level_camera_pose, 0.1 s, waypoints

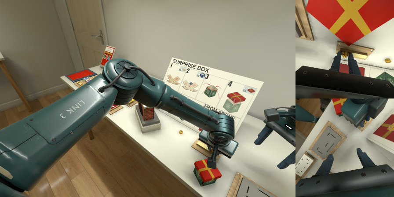R 371 369 248, -14 99 -3, -18 0 98, 70. L 263 474 331, 28 91 30, -73 -1 69, 21. Base. Camera 507, 0 57 82, 100 0 0
R593592312486599497482500598070 L566618333528591530427499569021 B500500500

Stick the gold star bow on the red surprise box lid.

R593592312486599497482501598070 L566616333528591530427499569017
